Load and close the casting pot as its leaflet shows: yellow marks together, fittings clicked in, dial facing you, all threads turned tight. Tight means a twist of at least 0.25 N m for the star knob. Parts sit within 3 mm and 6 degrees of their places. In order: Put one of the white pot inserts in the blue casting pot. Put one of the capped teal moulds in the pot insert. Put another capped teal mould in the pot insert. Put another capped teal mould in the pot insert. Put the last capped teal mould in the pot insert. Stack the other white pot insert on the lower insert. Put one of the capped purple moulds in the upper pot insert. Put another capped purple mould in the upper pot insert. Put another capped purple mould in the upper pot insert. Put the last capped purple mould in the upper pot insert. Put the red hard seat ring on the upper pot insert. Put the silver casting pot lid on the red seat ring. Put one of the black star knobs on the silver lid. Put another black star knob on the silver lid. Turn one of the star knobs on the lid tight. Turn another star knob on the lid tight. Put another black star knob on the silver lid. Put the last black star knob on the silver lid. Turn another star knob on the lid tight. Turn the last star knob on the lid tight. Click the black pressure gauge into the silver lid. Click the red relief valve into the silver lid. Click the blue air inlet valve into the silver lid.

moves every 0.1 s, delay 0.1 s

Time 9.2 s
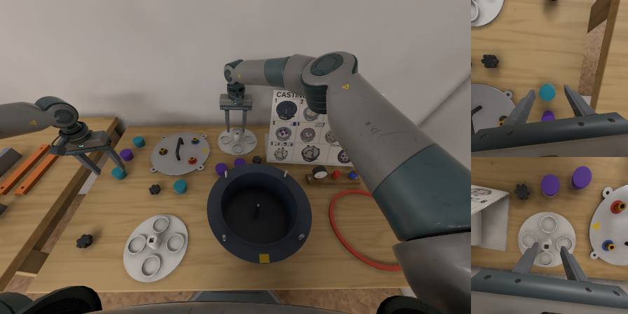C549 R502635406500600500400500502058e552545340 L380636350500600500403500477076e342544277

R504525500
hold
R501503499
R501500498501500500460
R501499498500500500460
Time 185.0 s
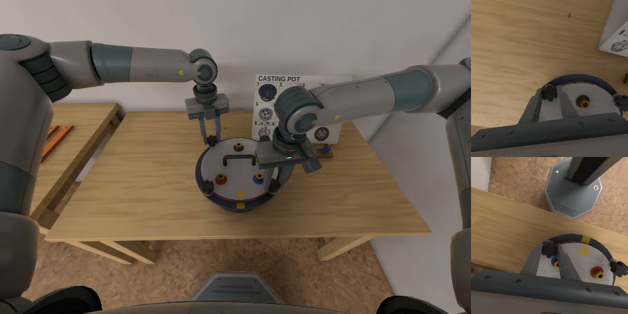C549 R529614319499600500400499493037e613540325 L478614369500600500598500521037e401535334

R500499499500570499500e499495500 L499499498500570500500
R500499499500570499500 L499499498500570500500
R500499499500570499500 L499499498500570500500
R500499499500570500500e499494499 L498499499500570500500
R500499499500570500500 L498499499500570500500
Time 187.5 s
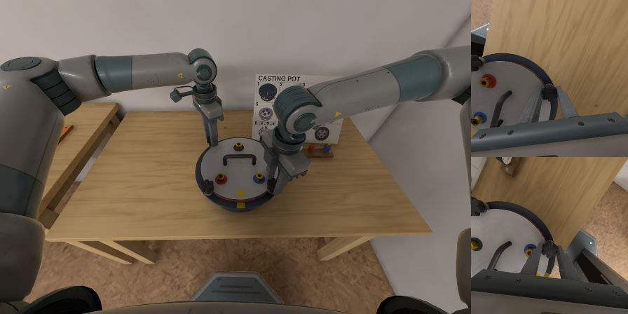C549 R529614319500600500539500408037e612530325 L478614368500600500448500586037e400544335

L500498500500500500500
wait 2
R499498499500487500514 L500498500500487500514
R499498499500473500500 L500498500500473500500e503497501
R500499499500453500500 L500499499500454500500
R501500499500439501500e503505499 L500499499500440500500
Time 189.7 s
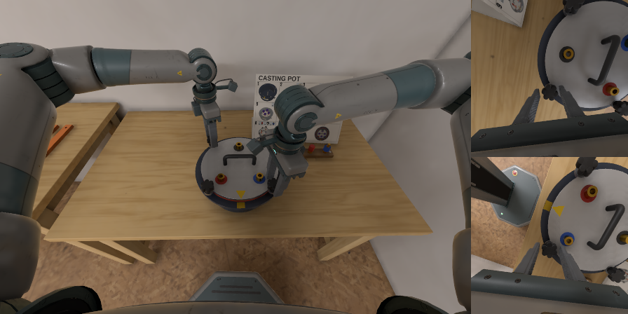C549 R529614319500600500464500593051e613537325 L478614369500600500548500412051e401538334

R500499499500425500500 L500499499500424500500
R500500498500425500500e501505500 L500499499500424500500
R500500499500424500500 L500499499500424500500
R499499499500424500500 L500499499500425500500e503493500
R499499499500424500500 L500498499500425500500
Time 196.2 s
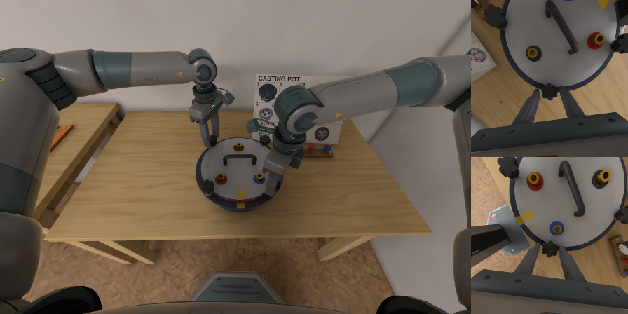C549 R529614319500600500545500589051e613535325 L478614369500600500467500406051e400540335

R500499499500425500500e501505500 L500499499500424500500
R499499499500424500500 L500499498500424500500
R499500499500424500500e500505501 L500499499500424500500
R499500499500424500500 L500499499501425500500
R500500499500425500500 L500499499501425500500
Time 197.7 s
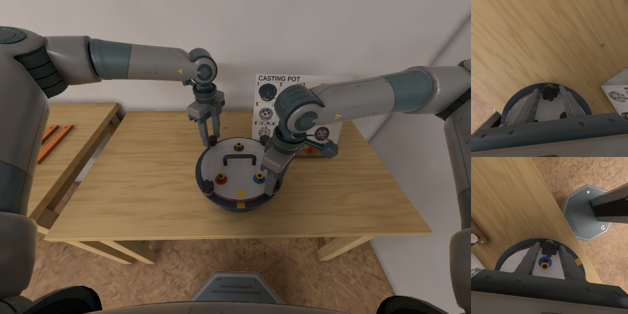C549 R529614319500600499438499421051e613541325 L478614369500600500551500586051e402532334

hold
hold
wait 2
R499501499
hold
hold
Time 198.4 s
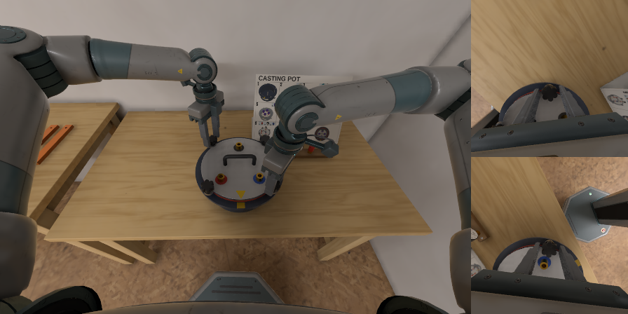C549 R529614319500600500440500420051e613541325 L478614369500600500549500587051e402532334

hold
hold
R500499499500512500460 L500499498500512500460
R500499499500526500460 L500499498500526500460
R500499498500546500462e499498500 L500499499500546500462
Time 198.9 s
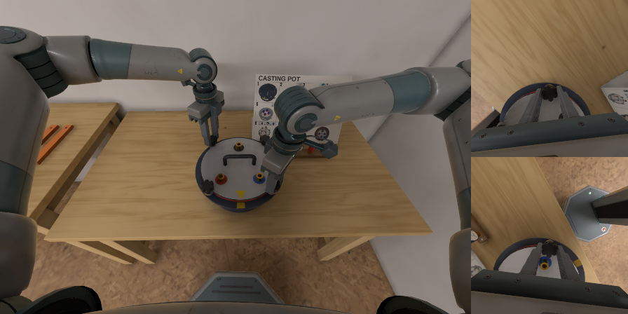C549 R529614319500600500436500423038e613541326 L478614369500600500553500585038e402532334

R500499498500560500500 L500499499500560500500
R500499498500570500500e500494499 L500499498500570500500
R499499498500574500500 L500499498500574500500e500507501
R499499498500575500500 L499499498500575500500
R499499498500575500500 L499499498500576500500
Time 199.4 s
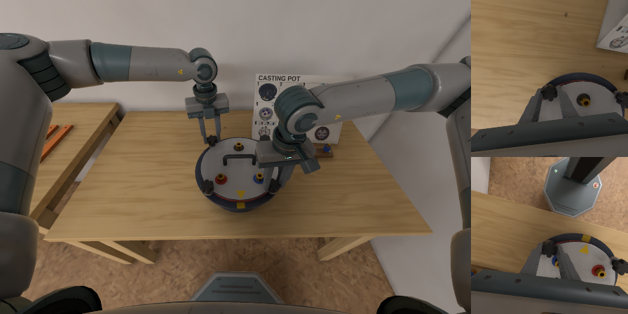C549 R529614319500600500400500497038e613539325 L478614369500600500599500516037e401534334

R499499498500575500500 L499499498500576500500
R499499498500576500500e500497500 L499499498500576500500
R499499498500576500500 L498499498500575500500
R499499498500576501500 L498499498500575500500
R499499498500575501500e501495498 L498499499500575500500
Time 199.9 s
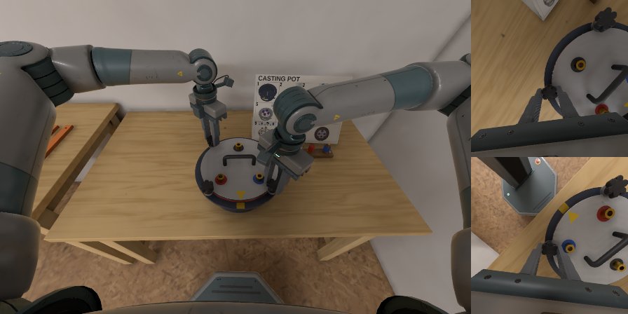C549 R529615319500600500447500585038e612538325 L478614369500600500563500422037e400537334

R499499498500575501500 L498499499500576500500e501506501
R499498498500576500500 L498499499500576500500
R499498499500576500500 L497499499500576500500
R499498499500576500500 L497499500500575500500
R499498499500575500500e500495499 L497499500500575500500
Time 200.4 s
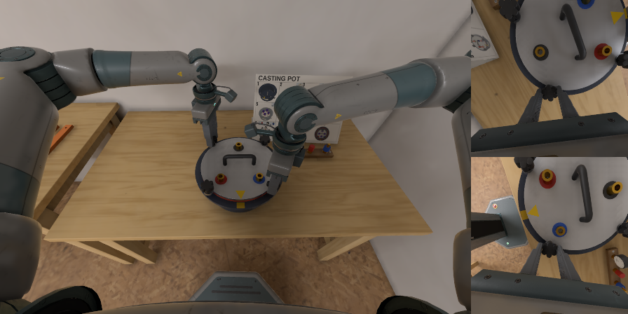C549 R529614319500600500547500588038e612536325 L479614368501600500464500407037e400539335

R499498499500575500500 L497499500500575500500e501504501
R499498499500576500500 L498499500501576500500
R499498499500576500500 L498499501501576500500
R499498499500576500500 L498499501501576500500
R499498499500575500500e501495499 L498499501501575500500
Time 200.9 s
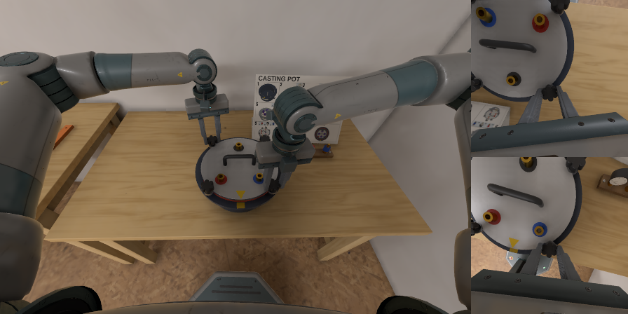C549 R529615319500600500600500504038e612534325 L478614368500600499401500484037e400542335

R499498499500575500500 L498499501501575500500
R499498499500576500500 L499499501501575500500e502503501
R499498499500572500500 L499498501500572500500
R499498499500553500500 L499498501500553499500
hold
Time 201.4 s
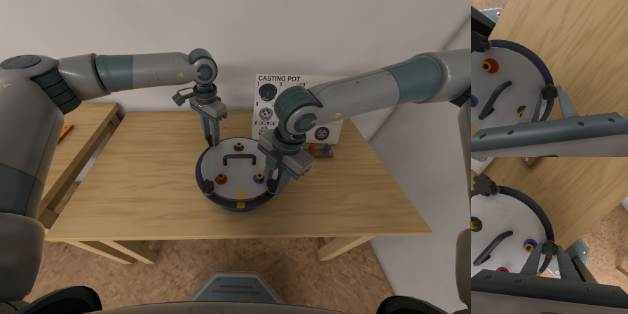C549 R529614319500600500555500417038e612532325 L478614368499600499435500576037e400543335

hold
hold
R500498499500501500500 L500498500
hold
hold
R500498499500488500513 L500498500500487500514
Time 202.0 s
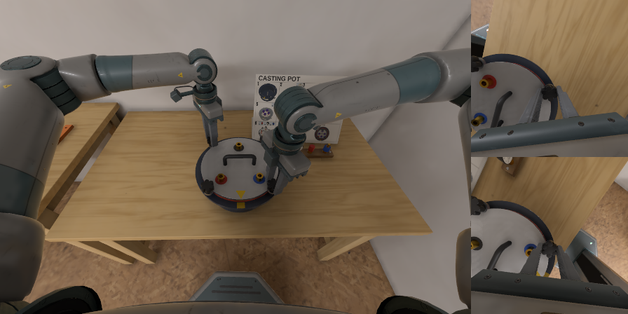C549 R529614319500600500540500409038e612532325 L478614368500600499449500586037e400543335

R500498499500474500500e500500500 L500498500500473500500
R500498499500454500500 L500498500500454500500
R500499499500440500500 L500498500500439500500
R500500499500430500500e500506501 L500499500500429500500e501496499
R500500499500426500500 L500499499500425500500
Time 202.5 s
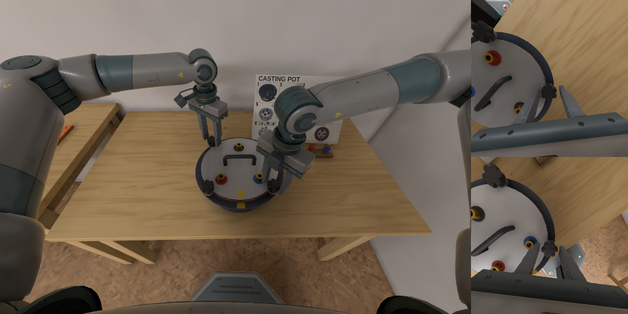C549 R529614319500600500579500439051e612532325 L478614369500600499414500551051e400543335

R500499499500425500500 L500499499501425500500
R500499499500425500500e500507501 L500498499501425500500
R500499499500425500500 L500499499500425500500
R499499499500424500500e501504501 L500499499500424500500
R499499499500424501500 L500499499500424500500
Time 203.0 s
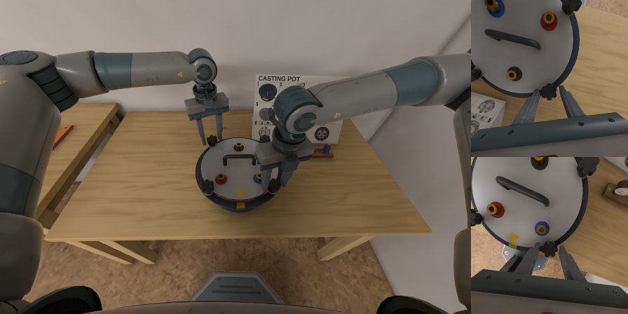C549 R529614319500600500593500537051e612534325 L478614369500600500412500452051e400541335

R500499499500424501500 L500499499500424500500e502494500
R500499499500425500500 L500499499500425500500
R500499499500425500500e502503500 L500499499501425500500
R500499499500424500500 L500499499501425500500
R499499499500424500500 L499499499501424500500
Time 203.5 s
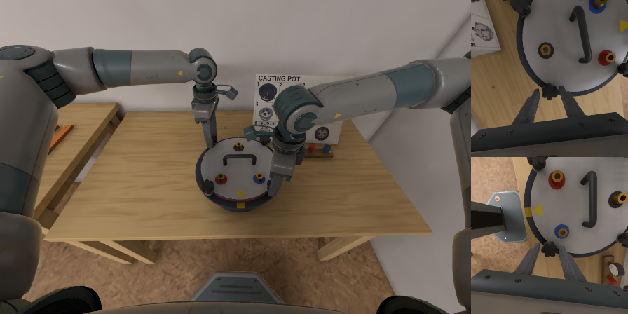C549 R529614319500600500515500599051e613536325 L478614369500600500497500400051e401539335

R500499499500424500500e501507501 L500499499500424500500
R500500499500425500500 L500499499500424500500
R500500499500425500500e502504500 L500499499500425500500
R500500498500425500500 L500499499501425500500e503493500
R500499498500424500500 L500499499501425500500
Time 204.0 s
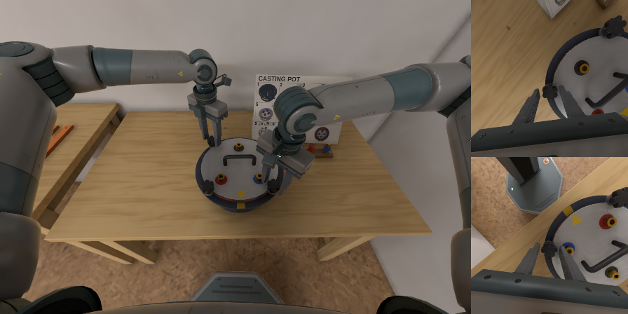C549 R529614319500600500422500563051e613538326 L478614369500600500585500448051e401537335

R500498499500424500500 L500498499501424500500
R500499499500424500500e502505500 L500499499500424500500
R500500499500425500500 L500499499500424500500
R500500499500425500500 L500499499500425500500e503492500
R500499499500428500500 L500499499500429500500
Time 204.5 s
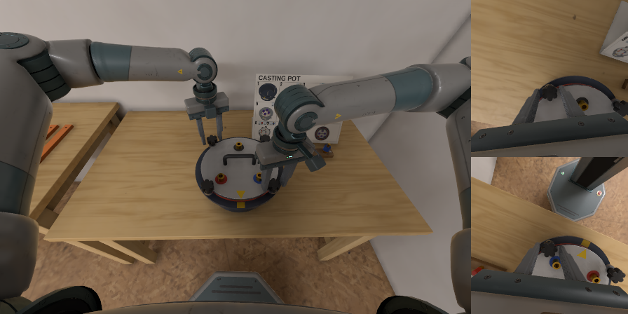C549 R529614319500600500407500464051e613539325 L478614369500600500588500548051e401534334

R500499499500447500500 L499499499500448500500
L500499499500470500500
hold
hold
hold
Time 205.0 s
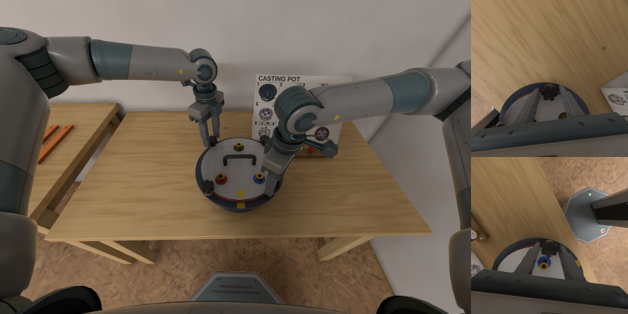C549 R529614319500600500441500419051e613541326 L478614369500600500549500587051e402532334

hold
R499499499501512500460 L500499499500514500500
R499499499500525500460 L500499499500528500500
R500499499500541500460e501497499 L500499499500539500500
R499499498500550500490 L499499499500543500500
R499499498500556500490 L499499499500544500500
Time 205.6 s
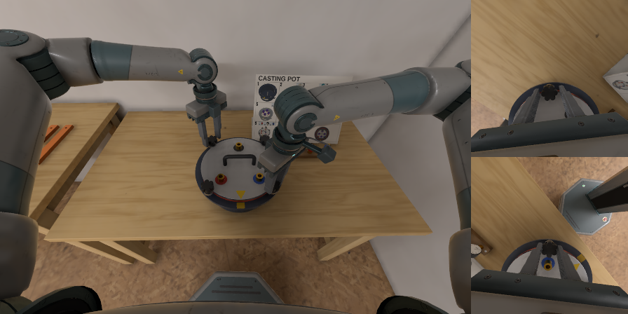C549 R529614319500600500421500439038e613541326 L478614369499600500571501570051e402533334

R499499498500558500490 L499499498500545500460e500505501
R499499498500559500500 L500499498500543500460
R499499498500558500500e499496500 L500499498500543500460
R499499498500558500500 L499499498500550500500
R499499498500558500500 L499499498500559500500
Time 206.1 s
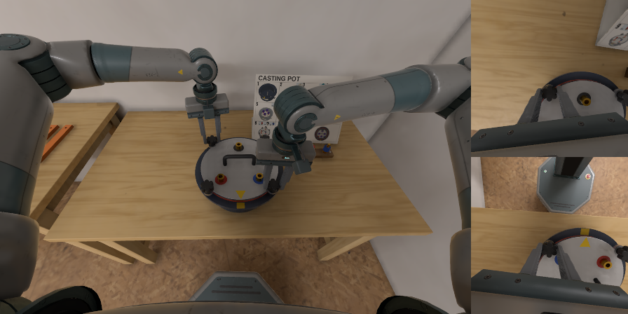C549 R529614319500600500401500514038e613540325 L478614369499600500599501517039e401535334

R499499499500559500500e500497499 L499499498500566500500e499506501
R499499499500559500500 L499499498500569500500
R499499499500559500500 L498499498500570500500
R499499499500559500500 L498499498500570500500
R499499499500559500500e502496499 L498499498500570500500
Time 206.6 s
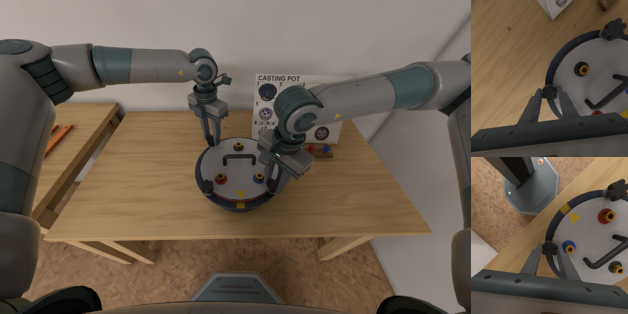C549 R529614319500600500442500581038e612538325 L478614369500600501574501433039e401537334

R499499499500559500500 L498499498500570500500
R499499499500559500500 L497499499499570500500e501504501
R499499499500559500500 L497499499500570500500
R499499499500558500500 L498499500500570500500
R499499499500558500500 L499499499501570500500
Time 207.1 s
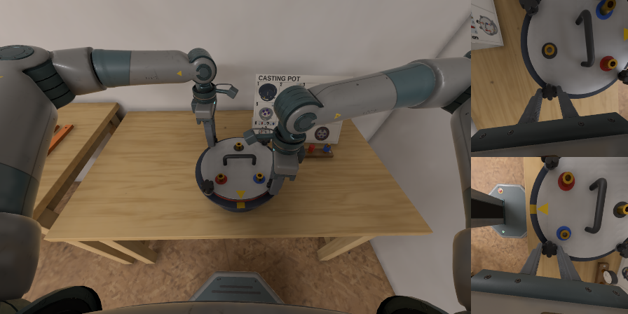C549 R529614319500600500520500598038e612536325 L478614369501600500487500401037e400539335

R499499499500558500500e501495499 L499499499500570500500
R499499499500559500500 L499499499500570500500
R499498499500559500500 L499499499501570500500
R499498499500559500500 L499499499500570500500e501505501
R499498499501559500500 L499499499500570500500
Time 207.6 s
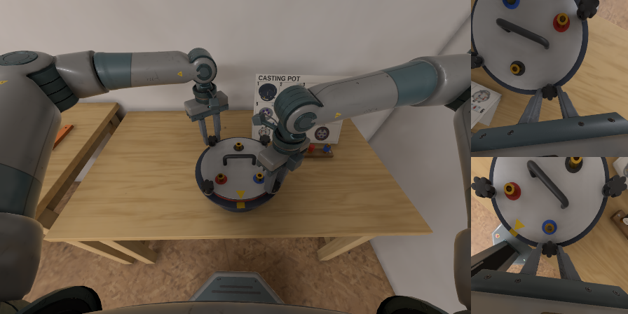C549 R529614319500600499584500554038e612534325 L478614369500600499411500455037e400541335

R499498499501559500500 L499499499500570500500
R499498499501559500500e498497500 L499499499500571500500
R499498499500557500500 L499499499500571500500
R499498499500547500500 L499499499500571500500e500502500
R499498499500535500500 L499499499500567499500
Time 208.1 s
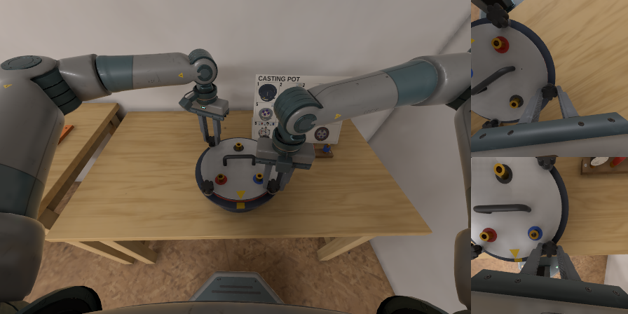C549 R529615319500600500597500477038e612534325 L478615369500600500413500548037e400543335

R499498499500521500500 L498499499500548500500
L498499499500527500500
hold
hold
hold
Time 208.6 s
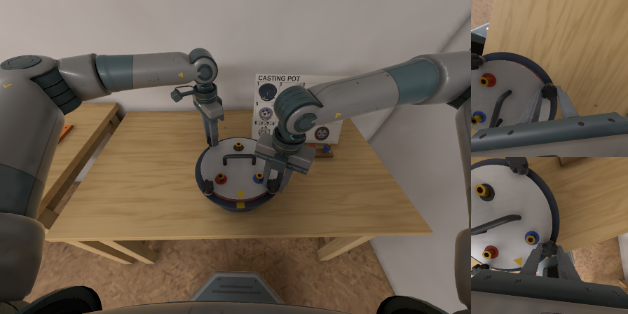C549 R529614319500600500589500455038e612533325 L478614369499600500448500585037e400543335

hold
hold
L498499499500489499514
L498499499500474499500
L499499499500454500500
L500499499500440500500
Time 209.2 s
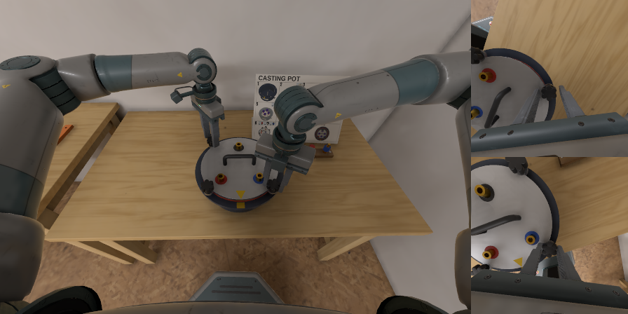C549 R529614319500600500589500455038e612533325 L478614369500600500436500577051e400543335

L500499499500431500500e503496501
L500499499500431500500
L499498499500449500500
L500499499500471500500
L500499499
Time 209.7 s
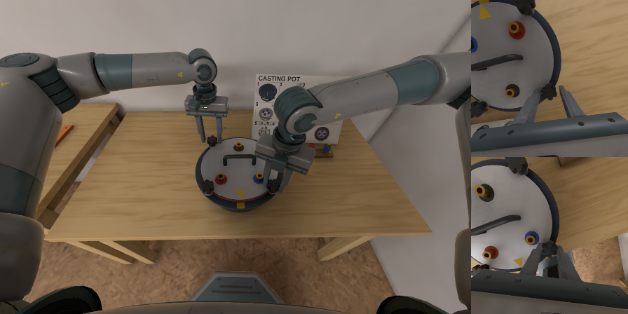C549 R529614319500600500589500455038e612533325 L478614369500600500400500504051e400542335

hold
hold
hold
L499499499500507499460
L499499499500515499460
L499499499500521500461
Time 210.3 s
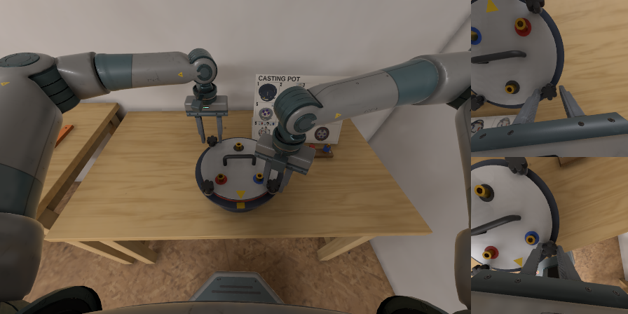C549 R529614319500600500589500455038e612533325 L478614369500600500400500500039e400542335

L499499499500523500500
L499499499500522500500
L499499499500519500500
L499499499500514500500
hold
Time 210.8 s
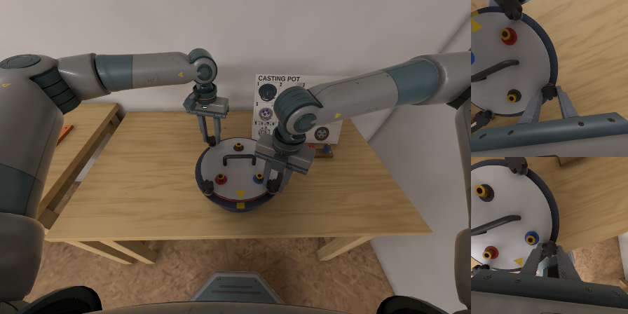C549 R529614319500600500589500455038e612533325 L478614369500600499403500526037e400543335

hold
hold
hold
R499498499500501500514 L498499499500502500515
hold
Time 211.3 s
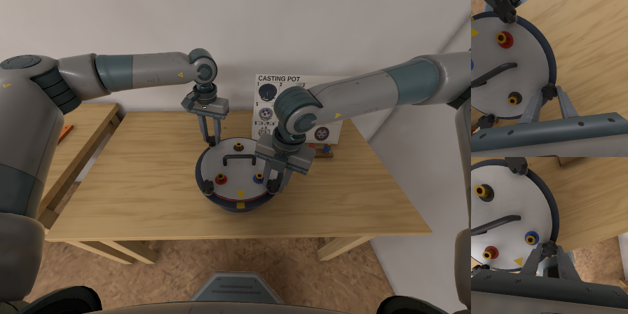C549 R529614319500600500589500455038e612533325 L478614369500600499405500531037e400543335

hold
R500500499500501500500
hold
hold
hold
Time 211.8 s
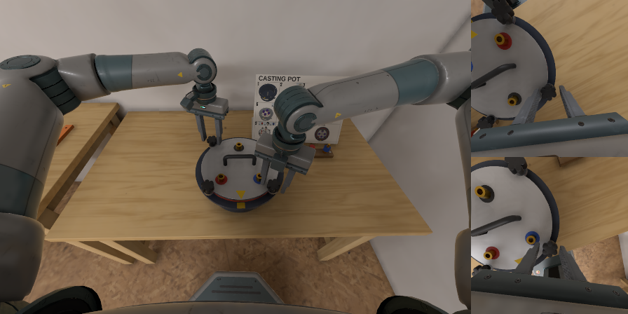C549 R529614319500600500589500454052e612533325 L478614369500600499405500532052e400543335

hold
R501483500500497500500e502487496 L500489498
R503468503500492500500 L499479498
R509461514500480500500 L493468493501496500500
R516466526500468500494 L484466487500490500500
R523480538500459500500 L473473480500485500500e472484485
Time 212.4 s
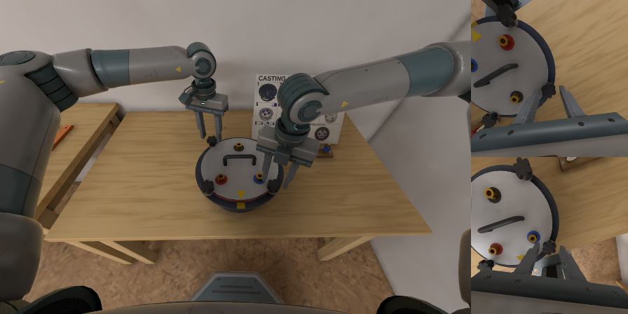C549 R530607320500600500592500460052e614528323 L478610368500600500405500532052e400540334

R528493545500455500500 L464484475500482500500e463488480
R530503548500454500500 L458493470500482500500
R531508549501453500500 L456498468500481500500
R531511549501453500500 L455500467499481500500
R531513548501453500500e511518495 L455500467499481500500
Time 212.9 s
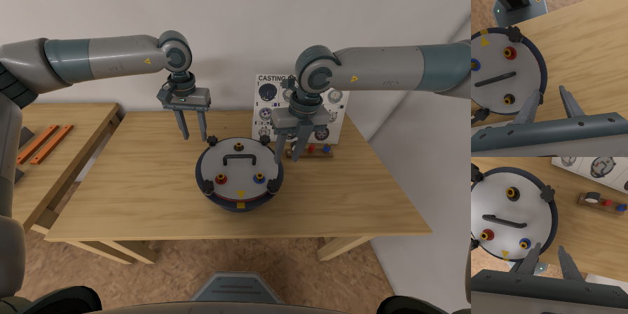C549 R540604338500600499598501519046e623532318 L464603359500600501400500510052e385535326

R530514548501453500500e507514497 L455500467499481500500
R530514548501453500500 L455501467499481500500
R530514549502453500500 L455501467499481500500
R530514548502453500500 L455502468499481500500
R530515548501453500500 L455502468499480501500
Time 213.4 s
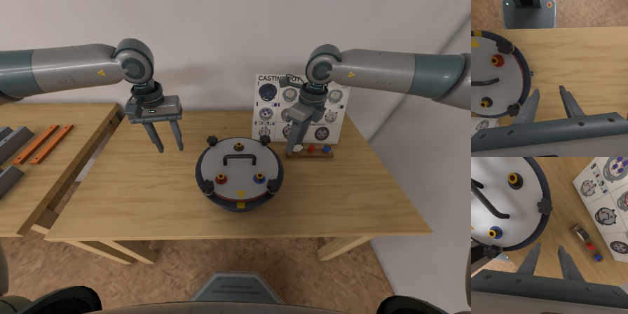C549 R552609358500600499567501574046e627539316 L446603346501600500401501483052e367537313

R530516548501454500500 L456502468499481501500e464504459
R530520547501456500500 L457504469500482501500e465505457
R528523545502461500500 L460506471500485500500e468506457
R523528535502473499500 L468510476500490500500
R516530524 L476512481
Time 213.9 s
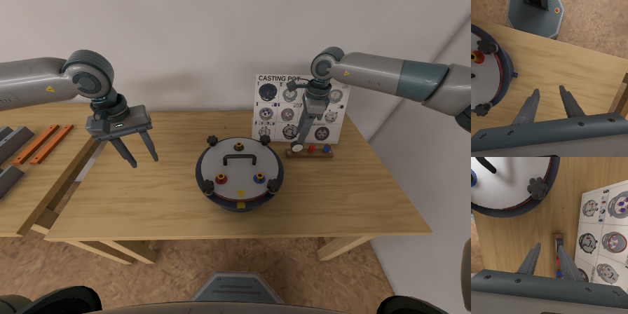C549 R564616377499600499511501599046e626545318 L429605334501600500409501458052e352539296

R508523513 L486510488
R504513506
hold
hold
hold
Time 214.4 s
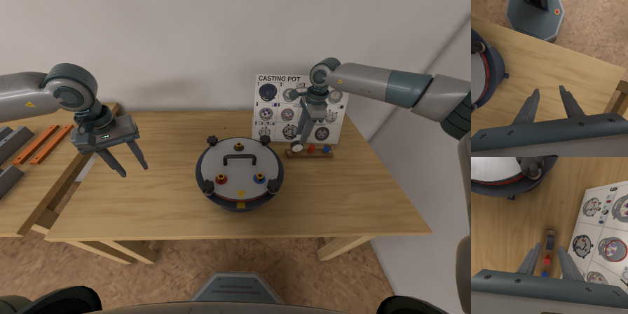C549 R568625383500600500499500600046e624549319 L422608330501600500411501454052e348542289

R500510500
R501521500
R501531500
R501534500
R500533499
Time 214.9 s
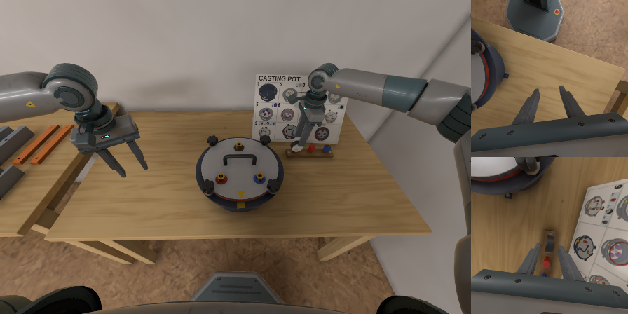C549 R569630384500600500499500600046e624552320 L422608330501600500411500454052e348542289

R501528499
R501518499
R501509499
hold
R500500499500500500460
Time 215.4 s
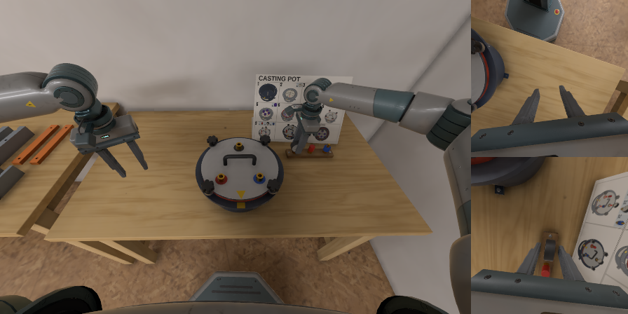C549 R569640384500600500499500600046e623557320 L422608330500600500411500454052e348542289

R500499499500500500460
R500499499500500500463
hold
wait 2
R500489499
R499478499e499488501
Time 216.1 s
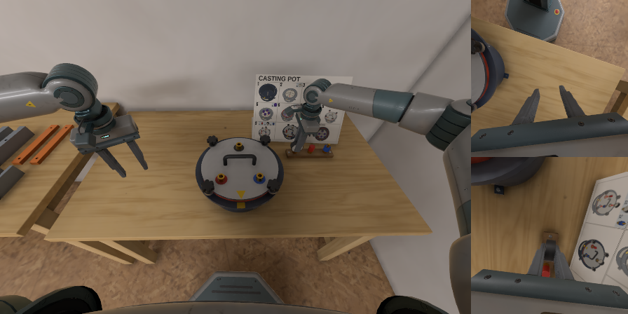C549 R569640384500600500499500600021e623558320 L422608330501600500411500454052e348542289

R494463497e498479503
R486452494
R474442491
R465434488
R457430486499499500500
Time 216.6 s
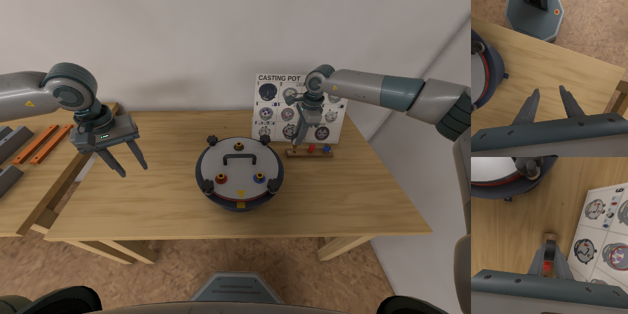C549 R565627383500600500499500600021e623549320 L422608330500600500411500454052e348541289

R452431484
R446435482
R440442480
R433455478e458471518
R428467476
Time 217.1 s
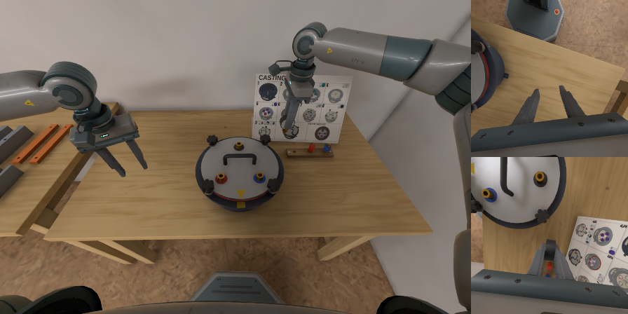C549 R546600377500600500498500600021e613536325 L422608330500600500411500454052e348541289

R423481475
R422492474 L501500499
R426502475500499501500
R435510478
R455517484
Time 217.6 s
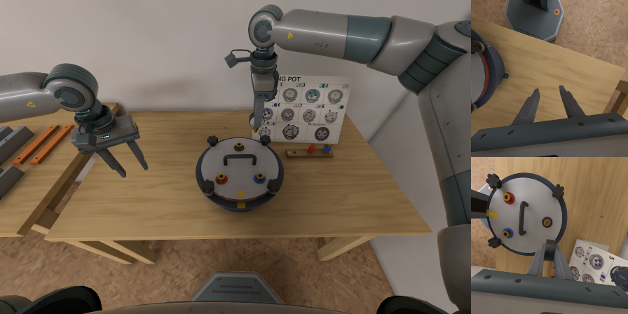C549 R516593368501600500498501600021e593530333 L423609330501600500411500454052e348542289

R475520491
R492519495
R499516498
R501510499
hold
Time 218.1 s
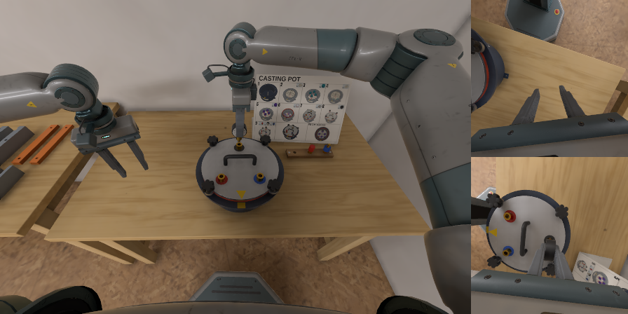C549 R504601364500600500497500600021e584533336 L423609330501600500411500454052e348542289

hold
hold
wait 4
R502498499
hold
hold
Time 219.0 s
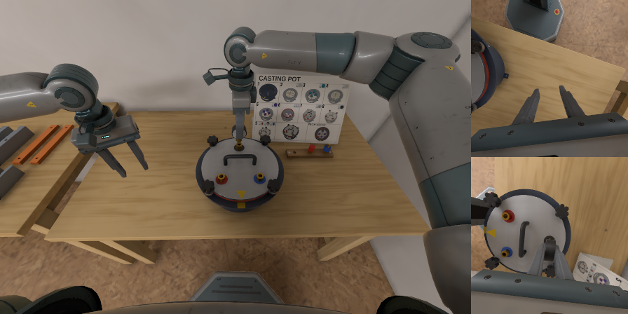C549 R504602364500600500497500600021e585534336 L423609330501600500411500454052e348542289

R502503498
R503507498
R503511498
R502511499
R501508499
